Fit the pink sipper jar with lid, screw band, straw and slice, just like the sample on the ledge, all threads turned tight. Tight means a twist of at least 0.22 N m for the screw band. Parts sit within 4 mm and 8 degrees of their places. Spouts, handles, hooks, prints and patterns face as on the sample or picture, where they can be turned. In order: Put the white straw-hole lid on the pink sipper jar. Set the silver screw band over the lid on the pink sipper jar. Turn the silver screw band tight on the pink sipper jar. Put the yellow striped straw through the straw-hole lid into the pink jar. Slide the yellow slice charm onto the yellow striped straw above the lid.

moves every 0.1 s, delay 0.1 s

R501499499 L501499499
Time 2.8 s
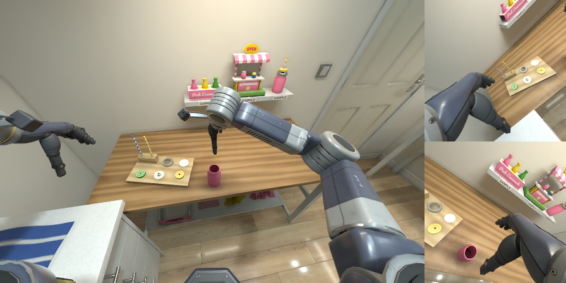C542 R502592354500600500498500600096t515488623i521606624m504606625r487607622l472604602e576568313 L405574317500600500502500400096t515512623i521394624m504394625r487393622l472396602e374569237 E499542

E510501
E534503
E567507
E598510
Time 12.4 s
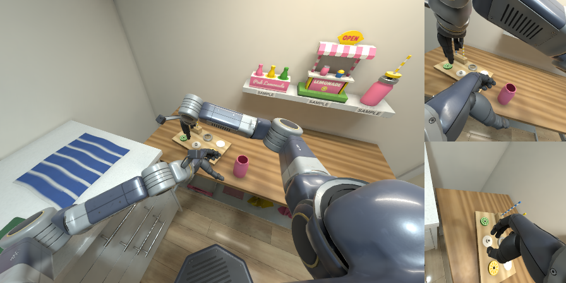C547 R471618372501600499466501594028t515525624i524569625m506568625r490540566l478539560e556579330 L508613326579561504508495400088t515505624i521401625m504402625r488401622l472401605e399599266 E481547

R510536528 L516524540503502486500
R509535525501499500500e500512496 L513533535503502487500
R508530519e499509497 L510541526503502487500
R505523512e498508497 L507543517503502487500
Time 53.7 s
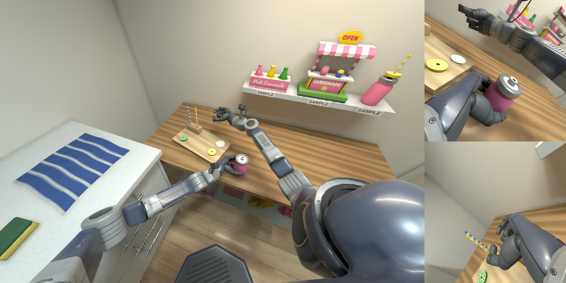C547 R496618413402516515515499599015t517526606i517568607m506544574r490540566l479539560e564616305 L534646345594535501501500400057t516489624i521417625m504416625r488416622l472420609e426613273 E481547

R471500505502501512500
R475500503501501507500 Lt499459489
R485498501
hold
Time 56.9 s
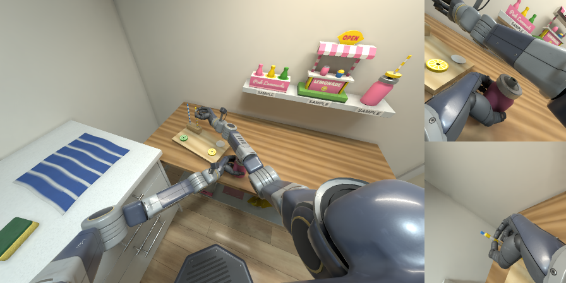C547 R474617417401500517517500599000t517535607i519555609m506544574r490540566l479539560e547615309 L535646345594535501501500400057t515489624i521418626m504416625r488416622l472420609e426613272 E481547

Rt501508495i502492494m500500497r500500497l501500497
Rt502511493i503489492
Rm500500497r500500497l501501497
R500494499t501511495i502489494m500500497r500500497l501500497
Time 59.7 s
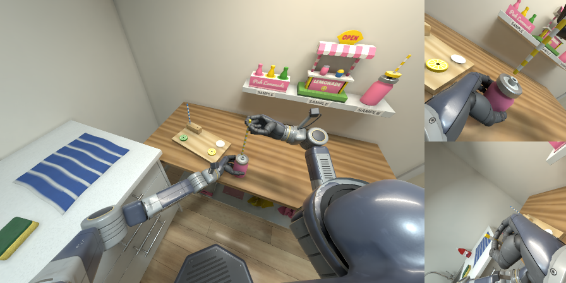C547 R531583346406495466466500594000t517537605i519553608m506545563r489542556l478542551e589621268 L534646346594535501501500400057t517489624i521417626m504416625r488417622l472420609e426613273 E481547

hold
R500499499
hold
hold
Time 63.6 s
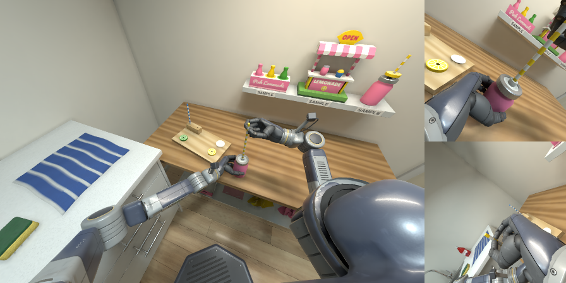C547 R530588346406495465465500594000t518537606i519553608m506545563r490543556l478542551e587622267 L534646345594535501501500400057t515489624i521418626m504416625r488416622l472420609e426613273 E481547

R503522501e497503497
R502527500e495504495
R501529499
R499530498
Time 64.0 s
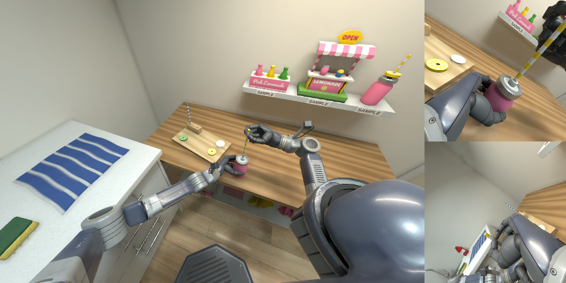C547 R532599347406494466466500594000t519537606i519553608m506545563r490543556l478542551e584625265 L534646346594535501501500400057t515489624i521418626m504416625r488416622l472420609e426613273 E481547

R499530498 Lt504459489m500514497
R499529498
R500528497
R500524498t499510496e497502498
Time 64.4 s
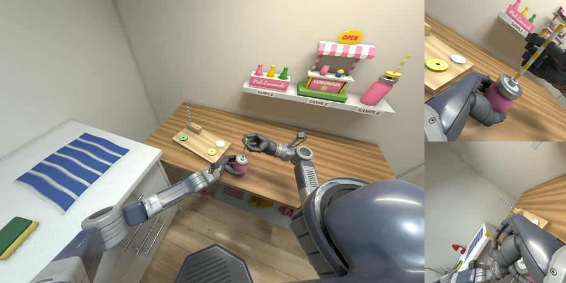C547 R532609347406494466465500594000t519537606i519553608m506545563r490543556l478542551e580627264 L534646346594535501501500400057t515489624i521418626m504416625r488416622l472420609e426613273 E481547

R499519498
R500514499
R500510499
hold
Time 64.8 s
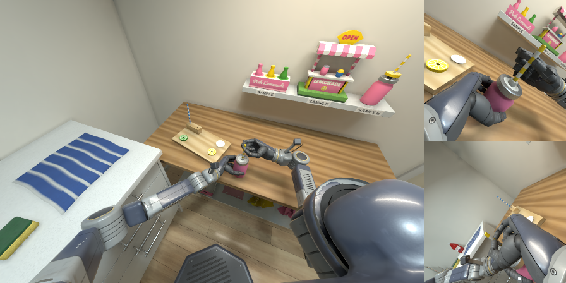C547 R532616346406494465465500594000t519537606i519553608m506545563r490543556l478542551e579628263 L534646346594535501501500400057t515489624i521418626m504416625r488416622l472420609e426613273 E481547

R499502499
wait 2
R500502499t499505498i501493496
R501502499t499500500i500499500
Rt500498500i500501500 Lt505459489i499522496r500506500
R502502500t500497500i500503500
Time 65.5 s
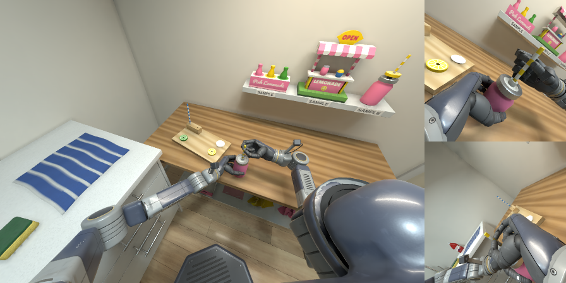C547 R532617346406495465465500594000t518536607i519554608m506545563r490543556l478542551e579628263 L534646346594535501501500400057t515489624i521418626m504416625r488416622l472420609e426613273 E481547

R506500501t500496499i499504499
R511499502t500493501i499510499m500499503r500499502l500499501
R516499505t499486501i498519499m500500506r500500504l500500503
R518500506t498490500i498516500m500500506r500499504l500499504
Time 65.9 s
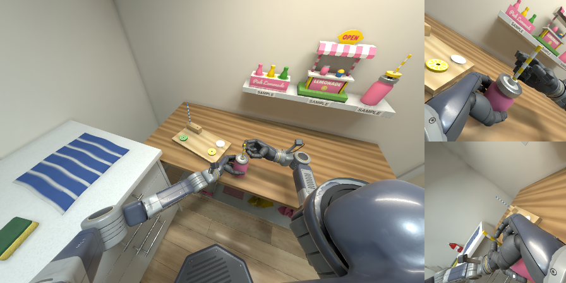C547 R535618347406495465465500594005t518532606i518559608m506544564r490543556l478542551e580627264 L534646346594535501501500400057t518489624i521417625m504416625r488417622l472420609e426613273 E481547

R512500503t498492500m500500506r501497504l501497504
R504499500m500499505r500498504l501498505
Rt500498500m500499504r500499505 Lt501459489
hold
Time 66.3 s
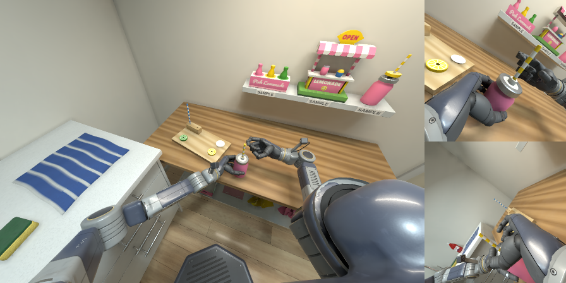C547 R540618349406495465465500594024t516520607i516575608m506543572r490540563l478539557e583625266 L534646345594535501501500400057t518489624i521417625m504416625r488417622l472420609e426613273 E481547

Rl500500501
Rm500500501r500500501
R499500499
R498500499l501500501 Lt500459489
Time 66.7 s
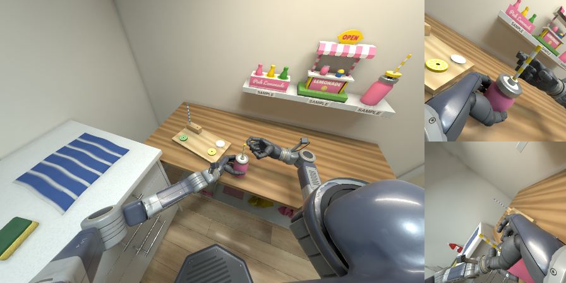C547 R540618349406495465465500594024t517520607i516575608m506543574r490540566l478539559e583625266 L534646345594535501501500400057t518489624i521418625m504416625r488417622l472420609e426613273 E481547

hold
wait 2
Rt500499501i500501502m500500501
Rt500495508i500507510m499501511
Rt502485515i501519516m498513533
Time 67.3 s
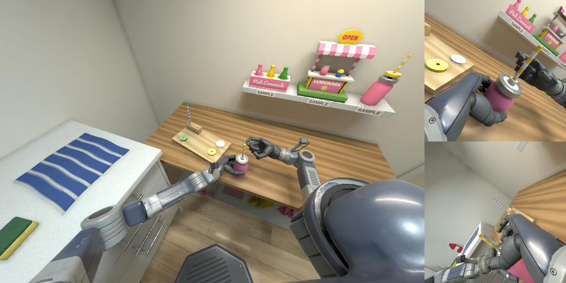C547 R540618349406495465465500594024t517519607i516575608m506543575r490540566l479539560e583625266 L534646345594535501501500400057t517489624i521418625m504416625r488417622l472420609e426613273 E481547

Rt499475515i505526513m499544546 Lt499459489
Rt499475508i507520506m501558537
Rt500484502m502542517
Rt499494500i503503500m501523502
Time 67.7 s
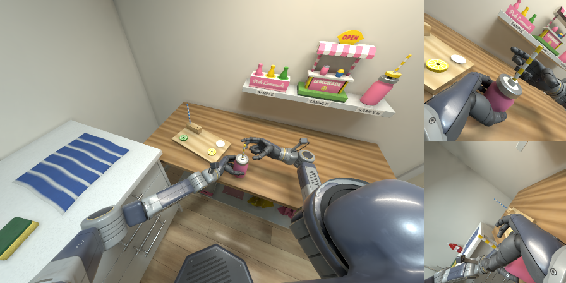C547 R540618349406495465465500594082t517495624i520603625m505581623r490540566l479539560e583625266 L534646345594535501501500400057t516489624i521418625m504416625r488417622l472420609e426613273 E481547

Rt498498499m500510499
hold
R501500502t499510501i501492500m500491499
R502501507501499499500t500515502i500488501m500488500
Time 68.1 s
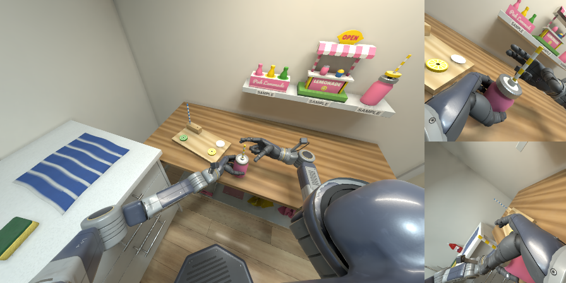C547 R540618350406495465465500594096t515488623i523604625m506605625r490540566l479539560e583625267 L534646345594535501501500400057t516489624i521418625m504416625r488417622l472420609e426613273 E481547

R502501512503498495500i500488500m500488500
R501500515506498491500i500489499m500488500e516485520
R498500517509497488500t500505500i500496500m500495500
R493500517510496487500t500500498i500495500m500495500
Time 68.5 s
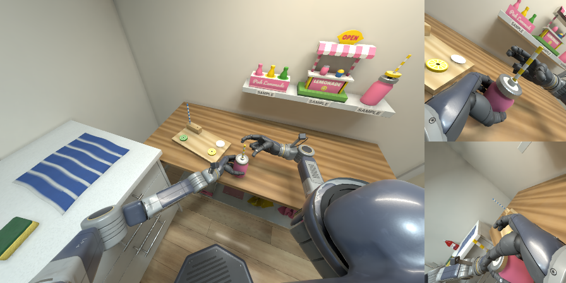C547 R541619355407503463463498593072t515503626i523589625m506590625r490540566l479539560e587621273 L534646346594535501501500400057t515489624i521418625m504416625r488417622l472420609e426613273 E481547

R489501516510496486500t500501498m500497500
R486502513510496486500t500497500i500498500m500498500
R483502510510496486500t500507500i500494500m500494499r500500499l500500499
R481501509510496486500t500504500i500499500m500499500r500499500l500500499
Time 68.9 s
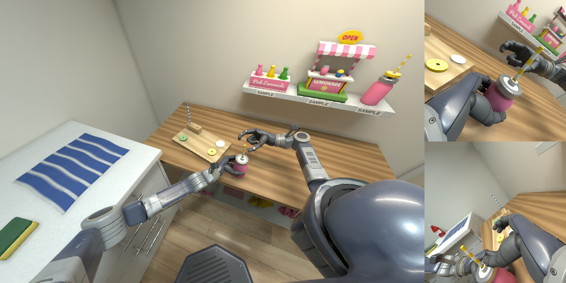C547 R537621362413528459456492589065t515505625i523585625m506585625r490540566l479539560e591615283 L534646345594535501501500400057t515489624i521418625m504416625r488417622l472420609e426613273 E481547

R480501508510496485500t500502499r500500501l500501500e505489514
R480502507510497486500t500501500r500500501l500500501e504489513
R479502506510497486500
R479502504510496486500i500501500
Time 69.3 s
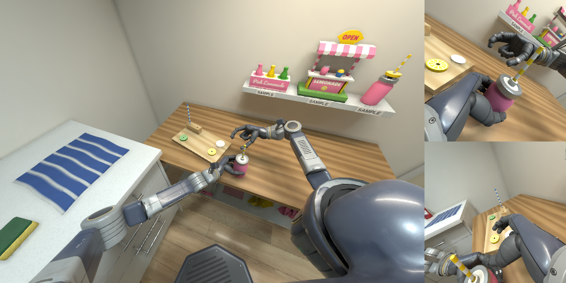C547 R529623366424552461448489585060t515508624i523583625m506584625r490540566l479539560e593610289 L534646345594535501501500400057t515489624i521418625m504416625r488417622l472420609e426613273 E481547

R479503504510496486500
R479503504510496486500
R478503504510496486500
R478503504510496486500e500487516
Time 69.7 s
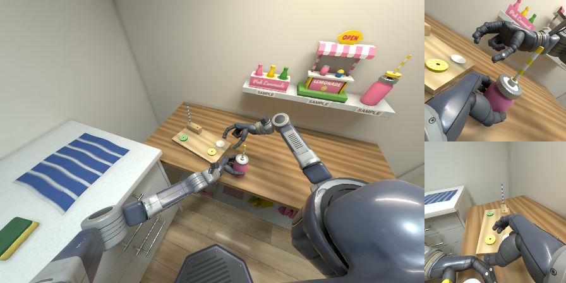C547 R519626369443575467440489579059t515509625i523584625m506584625r490540567l479539560e592605296 L534646345594535501501500400057t515489624i521418625m504416625r488416622l472420609e426613273 E481547

R478503503510496486500e500486516
R479504503510496486500e497487516
R479506503510496486500e494488517
R479507503510496486500e493488517
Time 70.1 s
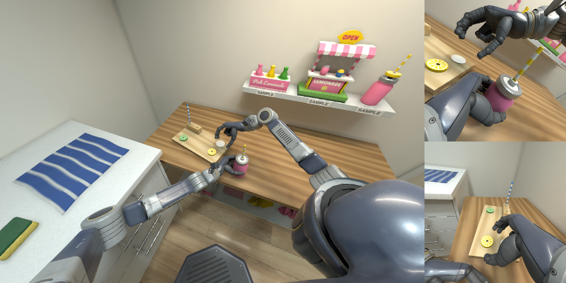C547 R511629372462590476432491573059t515509625i523584625m506584625r490540567l479539560e591599304 L534646345594535501501500400057t515489624i521418625m504416625r488416622l472420609e426613273 E481547

R480509502510496486500e492488517
R481510502510496486500
R482511502510496486500
R484513501510496486500
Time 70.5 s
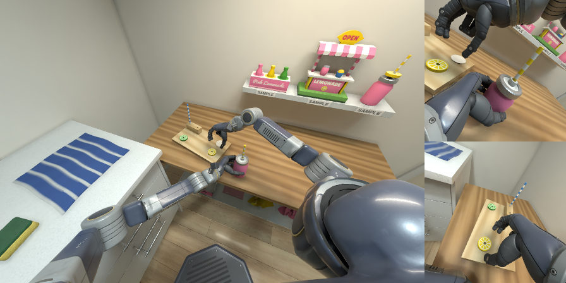C547 R503633374484598489426496567059t515509625i523584625m506584625r490540567l479539560e587594311 L534646345594535501501500400057t515489624i521418625m504416625r488416622l472420609e426613273 E481547

R488514500509497489500
R492515499506498493500
R496513499503499496500
hold
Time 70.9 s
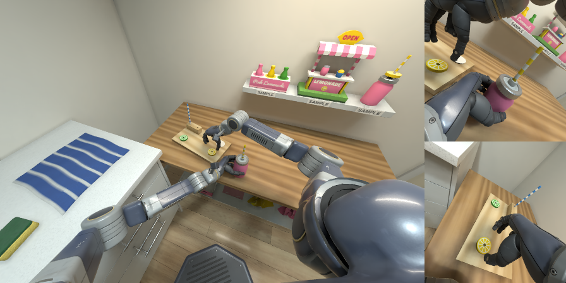C547 R499640374499600499423500564059t515509625i523584625m506584625r490540567l479539560e584594314 L534646345594535501501500400057t515489624i521418625m504416625r488416622l472420609e426613273 E481547

R499501499
hold
hold
hold
R500505499
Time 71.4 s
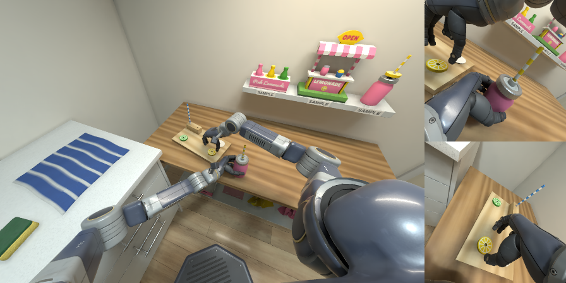C547 R499641375500600500423500564059t515509625i523584625m506584625r490540567l479539560e583594314 L534646345594535501501500400057t515489624i521418625m504416625r488416622l472420609e426613273 E481547

R500512499e499503499 Lt502459489r501506499
R500517498e498505499
R500519499e497507497
R500516499
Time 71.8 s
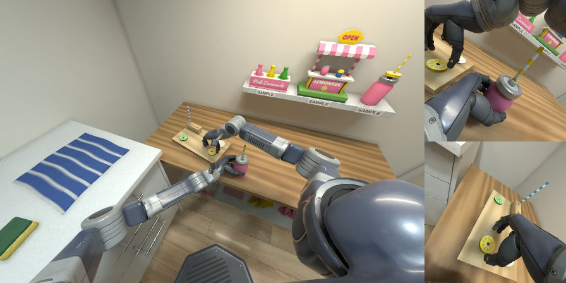C547 R499647374500600499423500564059t515509625i523584625m506584625r490540567l479539560e583596313 L534646345594535501501500400057t515489624i521418625m504416625r488416621l472420609e426613273 E481547

R499510499
R499505499
hold
hold
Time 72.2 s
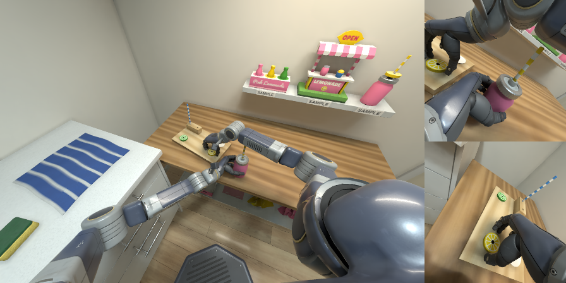C547 R499651375499600500423500564059t515509625i523584625m506584625r490540567l479539560e582598312 L534646345594535501501500400057t515489624i521418625m504416625r488416621l472420609e426613273 E481547

Rt500507500i500492500m500492500
Rt500511500i500488500m500488500
Ri500488500m500488500
Rt500511500i500495500m500495500
Rt500500499i500499500m501500500
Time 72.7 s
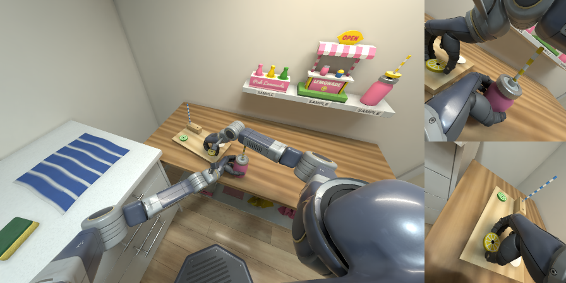C547 R499651375500600500423500564042t515516625i524573626m506574626r490540567l479539560e582598312 L534646345594535501501500400057t515489624i521418625m504416625r488416621l472420609e426613273 E481547

Rt500506499i500498499m500498499r500500498l500500499
Rt501511498i499494499m500494498r500500497l501500497
Rt501515498i499493499m500493498r500500497
R500495498r500500497l501501497
R500487499500499500500t501516497i500492498m500492498r500500497l501500497
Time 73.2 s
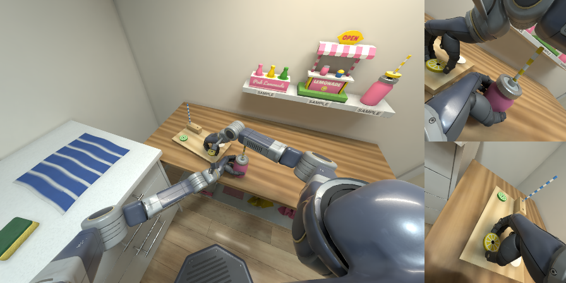C547 R499651375500600500423500564041t515516624i523572625m506573625r490540564l479539558e582598312 L534646345594535501501500400057t515489624i521418625m504416625r488416621l472420609e426613273 E481547

R500475500r500500497l501500498
R499463499501498500500r500500497l500500498
R501454496500497500500e507478509
R505450494500496500500i499493499r500501497l500500498e509475508
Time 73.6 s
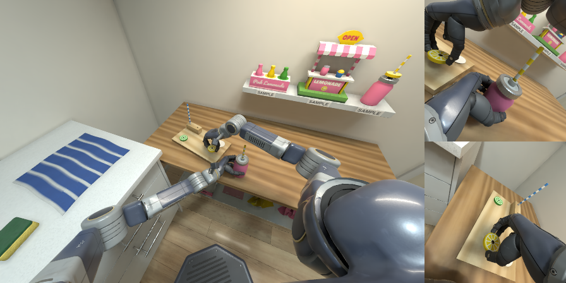C547 R499639374500600500422500562040t516517624i524572625m506573625r490540560l479540554e585591315 L534646345594535501501500400057t515489624i521418625m504416625r488416621l472420609e426613273 E481547

R510450491500496500500e512477503 Lt503459489r500506500
R516453487500496500500r500501498l500501498e515479498
R521458481500496500500
R527463477500496500500
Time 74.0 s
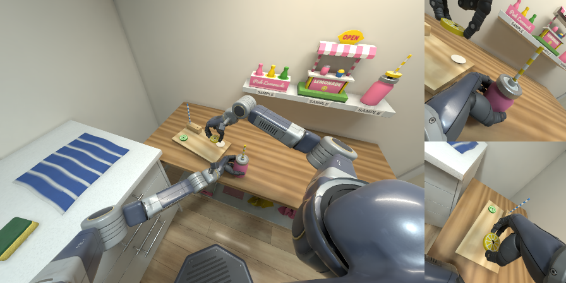C547 R504620371500600500418499558040t516517624i524572625m506573625r490541558l479540552e590584315 L534646345594535501501500400057t516489624i521418625m504416625r488416622l472420609e426613273 E481547

R532469473499497500500r499501499l500501499
R535476471499497499500
R536481470500496500500e525498471
R536484469500496500500i498492499r500502499e525500467
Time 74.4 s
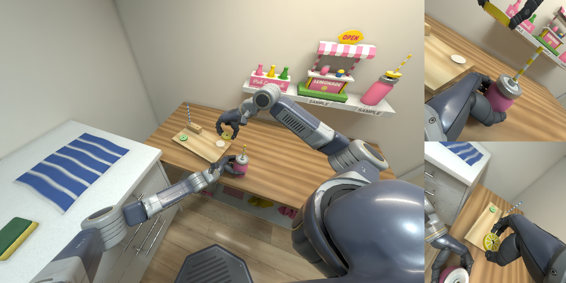C547 R519605358500600500415500553040t516517624i524572625m506573625r490542556l478541551e603580302 L534646345594535501501500400057t516489624i521418625m504416625r488416622l472420609e426613273 E481547

R532489472499497500500e519502470
R525496479e513503476
R515500487
R506501494
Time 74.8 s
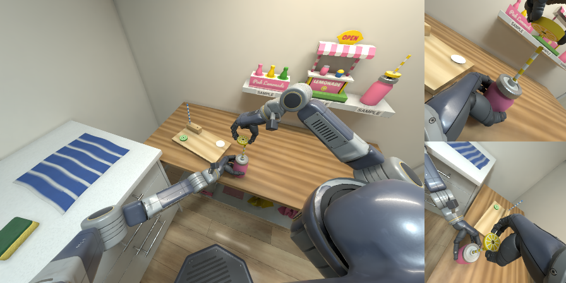C547 R531601349499600500413499550040t516517624i524572626m506573625r490543556l478541551e609581292 L534646345594535501501500400057t516489624i521418625m504416625r488416622l472420609e426613273 E481547

hold
hold
R499499499
hold
hold
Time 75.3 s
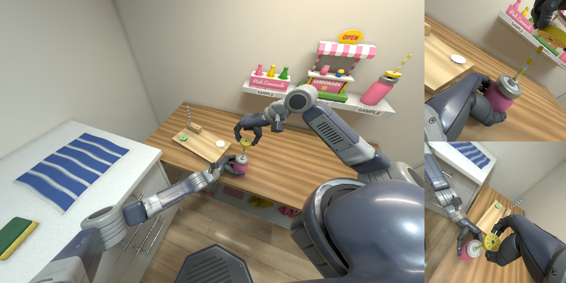C547 R533601347500600500413500550040t516517624i523572626m506573625r490543556l478541551e610582291 L534646345594535501501500400057t516489624i521418625m504416625r488417622l472420609e426613273 E481547

R499504500498499501500
R499509500496500502500
R499510500
R499508499
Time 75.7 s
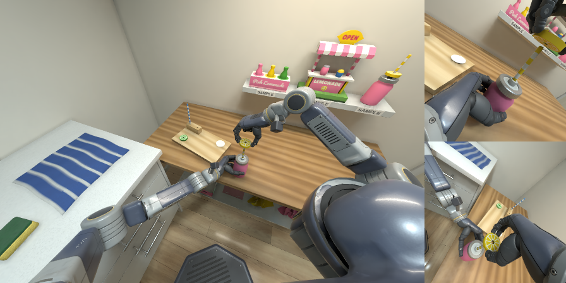C547 R533605348498600496413500550040t516517624i523572626m506573625r490543556l478541551e609584290 L534646345594535501501500400057t516489624i521418625m504416625r488417622l472420609e426613273 E481547

R500506498
R500505498
R499503499
R499501499
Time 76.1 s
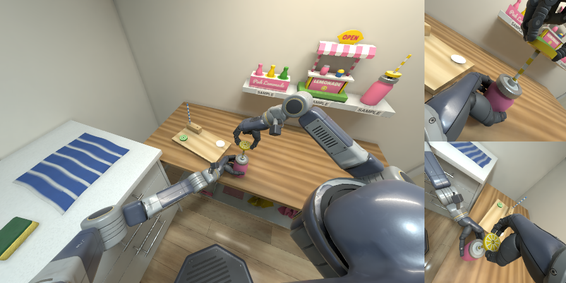C547 R533607348498600496413500550040t516517624i523572626m506573625r490543556l478541551e609585290 L534646345594535501501500400057t516489624i521418625m504416625r488417622l472420609e426613273 E481547

hold
hold
R500502496
R501507494
R500510495
